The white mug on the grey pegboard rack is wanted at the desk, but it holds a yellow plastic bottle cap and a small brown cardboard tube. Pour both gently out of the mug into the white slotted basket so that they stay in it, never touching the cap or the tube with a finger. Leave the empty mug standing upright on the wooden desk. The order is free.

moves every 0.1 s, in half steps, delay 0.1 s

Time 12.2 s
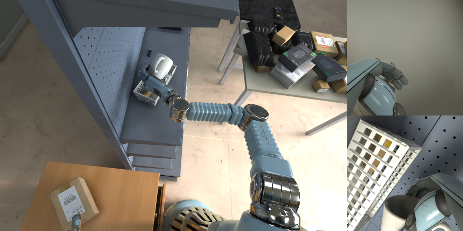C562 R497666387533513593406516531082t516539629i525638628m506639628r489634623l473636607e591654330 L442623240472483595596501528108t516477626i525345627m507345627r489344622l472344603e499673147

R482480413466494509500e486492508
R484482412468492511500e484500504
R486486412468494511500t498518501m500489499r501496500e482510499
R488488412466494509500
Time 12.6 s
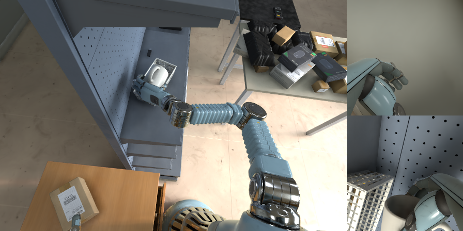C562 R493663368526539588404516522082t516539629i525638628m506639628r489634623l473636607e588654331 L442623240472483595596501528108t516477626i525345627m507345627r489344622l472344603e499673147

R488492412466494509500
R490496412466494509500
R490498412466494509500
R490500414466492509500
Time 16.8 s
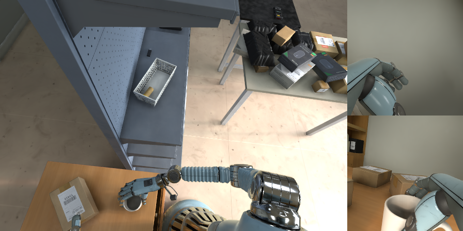C562 R476746259484584449403478495086t516538629i525640628m506641628r488636623l473638607e591695284 L442623239472483595596501528108t516477626i525345627m507345627r489344622l472344603e499673147

R502498500t500484496i500515499m500514499r501517499l499517497
R502494502t501488498i500509499m500509499l500510498
R502486504t500496499m500502499r500504500l501501500
R504470506i500499500m500499500l501500500
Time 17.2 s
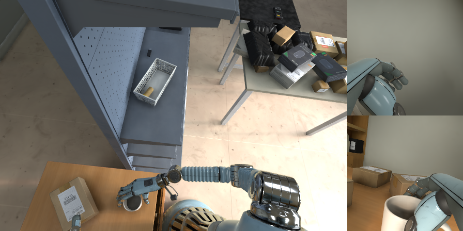C562 R477745259484584449403478495108t516523627i525654627m506654627r489654622l472653606e591695284 L442622239472483595596501528108t516477626i525345627m507345627r489344622l472344603e499673147

R508452510t500500499l499504497
R519430519t500500499
R531414525e541482519
R541408531e547478521
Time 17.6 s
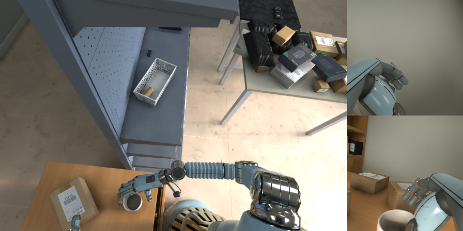C562 R479733262484585449403478495108t516525626i525653627m506653627r489655623l472654604e595693287 L441623239472483595596501528108t516477626i525345627m507345627r489344622l472344603e499673147

R547410533t500499500e551470527
R551416535e553464531
R553426535e551462529
R541446525
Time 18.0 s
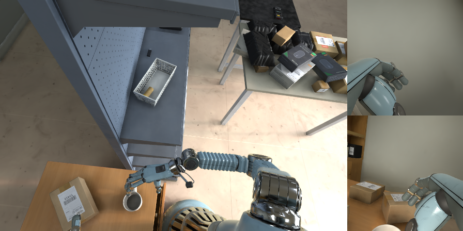C562 R490714270483585450403478495108t516525626i525653627m506653627r489655623l472655604e607687292 L442623240472483595596501528108t516477626i525345627m507345627r489344622l472344603e499673147

R526466515
R512484508
R504494502
hold
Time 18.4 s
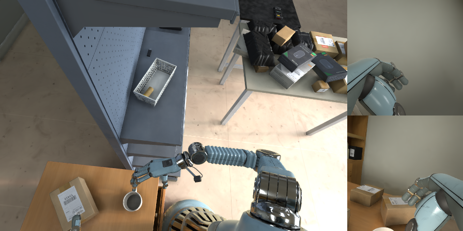C562 R495708273484585449403478495108t516525626i525653627m506653627r489655623l472655604e613682295 L442623239472483595596501528108t516477626i525345627m507345627r489344622l472344603e499673147

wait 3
R500500502
hold
hold
R500500500
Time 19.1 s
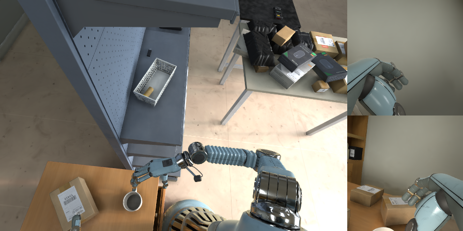C562 R495708273484584449403478495108t516525626i525653627m506653627r489655623l472655604e613682296 L442622239472483595596501528108t516477626i525345627m507345627r489344622l472344603e499673147

hold
hold
hold
hold
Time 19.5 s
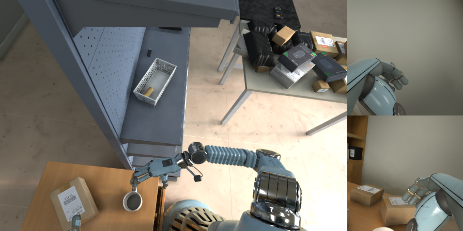C562 R495708273484584449403478495108t516525626i525653627m506653627r489655623l472655604e613682296 L442622239472483595596501528108t516477626i525345627m507345627r489344622l472344603e499673147

hold
hold
hold
hold
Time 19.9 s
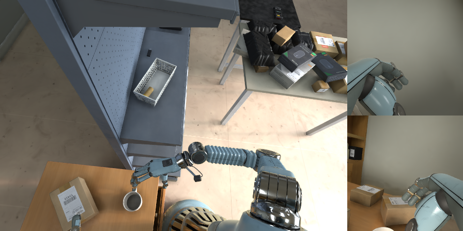C562 R495708273484584449403478495108t516525626i525653627m506653627r489655623l472655604e613682296 L442622240472483595596501528108t516477626i525345627m507345627r489344622l472344603e499673147

done
